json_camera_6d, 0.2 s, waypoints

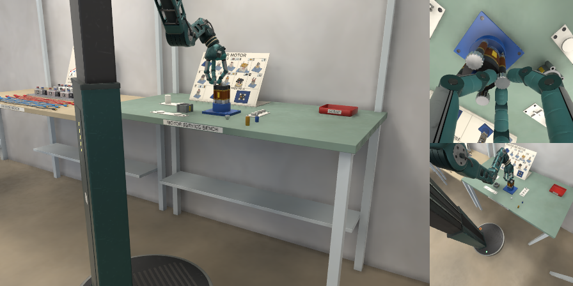R 1 -282 1655, -1 96 26, -94 -10 32, 18, tips 0 -16 152, 16 9 152, -15 9 152. Base. Camera 1166, 0 -96 -26
{"arm": {"position": [0.001, -0.282, 1.655], "rotation": [-0.338, 0.247, -0.908, -0.941, -0.095, 0.324], "gripper": 0.018, "thumb": [0.000, -0.016, 0.152], "index": [0.016, 0.009, 0.152], "middle": [-0.015, 0.009, 0.152]}, "base": [0.000, 0.000, 0.000]}

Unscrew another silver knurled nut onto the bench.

{"arm": {"position": [0.002, -0.283, 1.654], "rotation": [0.187, 0.260, -0.947, -0.982, 0.043, -0.182], "gripper": 0.002, "thumb": [0.000, -0.009, 0.148], "index": [0.004, 0.002, 0.146], "middle": [-0.005, 0.004, 0.146]}, "base": [0.000, 0.000, 0.000]}
